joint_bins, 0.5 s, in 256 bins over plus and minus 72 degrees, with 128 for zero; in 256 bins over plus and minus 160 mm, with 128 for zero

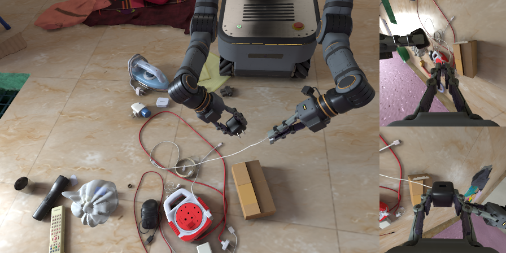R joints 48 3 56 43 -103 -17, 626 -97 231, -4 63 -77, -42 69 59, 45. L joints 44 -4 63 41 -90 14, 659 23 250, 18 -70 -69, -2 70 -71, 6. Torso joints 16. Camera 1070 -85 915, -52 -19 -83, -17 98 -12

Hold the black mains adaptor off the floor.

113 126 154 118 140 193 86 124 121 137 131 108 139 0 128
